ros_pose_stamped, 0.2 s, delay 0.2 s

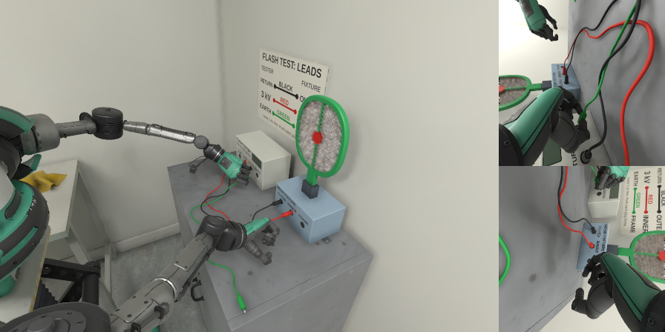R 602 -211 964, 57 -46 -68, 63 77 0, 13, tips 17 27 106, 18 67 108, 6 43 74, -10 40 66, -22 39 59. L 691 136 943, 73 0 -69, -1 100 0, 3, tips 17 -33 107, 18 -58 108, 7 -46 62, -10 -44 56, -22 -42 51. Base. Camera 349 -562 1507, 38 75 -54, 89 -45 0
right_pose: {position: {x: 0.6017, y: -0.2109, z: 0.9635}, orientation: {x: 0.309, y: 0.863, z: -0.134, w: 0.375}}
right_gripper: {position: 0.0133}
right_thumb: {thumb_x: 0.0174, thumb_y: 0.0270, thumb_z: 0.1063}
right_index: {index_x: 0.0175, index_y: 0.0671, index_z: 0.1079}
right_middle: {middle_x: 0.0058, middle_y: 0.0435, middle_z: 0.0744}
right_ring: {ring_x: -0.0101, ring_y: 0.0401, ring_z: 0.0658}
right_little: {little_x: -0.0217, little_y: 0.0392, little_z: 0.0594}
left_pose: {position: {x: 0.6913, y: 0.1355, z: 0.9431}, orientation: {x: -0.005, y: 0.919, z: 0.000, w: 0.395}}
left_gripper: {position: 0.0033}
left_thumb: {thumb_x: 0.0174, thumb_y: -0.0333, thumb_z: 0.1068}
left_index: {index_x: 0.0185, index_y: -0.0576, index_z: 0.1083}
left_middle: {middle_x: 0.0066, middle_y: -0.0457, middle_z: 0.0621}
left_ring: {ring_x: -0.0101, ring_y: -0.0437, ring_z: 0.0559}
left_little: {little_x: -0.0219, little_y: -0.0416, little_z: 0.0506}
base: {forward: 0.0000, left: 0.0000, turn_left: 0.000}

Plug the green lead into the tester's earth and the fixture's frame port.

right_pose: {position: {x: 0.5692, y: -0.2282, z: 0.9629}, orientation: {x: 0.438, y: 0.806, z: -0.191, w: 0.350}}
right_thumb: {thumb_x: 0.0174, thumb_y: 0.0263, thumb_z: 0.1066}
right_index: {index_x: 0.0178, index_y: 0.0671, index_z: 0.1075}
right_middle: {middle_x: 0.0057, middle_y: 0.0435, middle_z: 0.0746}
right_ring: {ring_x: -0.0101, ring_y: 0.0402, ring_z: 0.0659}
right_little: {little_x: -0.0213, little_y: 0.0399, little_z: 0.0595}
left_pose: {position: {x: 0.6915, y: 0.1355, z: 0.9427}, orientation: {x: -0.005, y: 0.919, z: 0.000, w: 0.395}}
left_gripper: {position: 0.0000}
left_thumb: {thumb_x: 0.0181, thumb_y: -0.0441, thumb_z: 0.1011}
left_index: {index_x: 0.0203, index_y: -0.0463, index_z: 0.1014}
left_middle: {middle_x: 0.0066, middle_y: -0.0457, middle_z: 0.0622}
left_ring: {ring_x: -0.0102, ring_y: -0.0438, ring_z: 0.0557}
left_little: {little_x: -0.0215, little_y: -0.0415, little_z: 0.0506}
base: {forward: 0.0001, left: 0.0000, turn_left: 0.000}
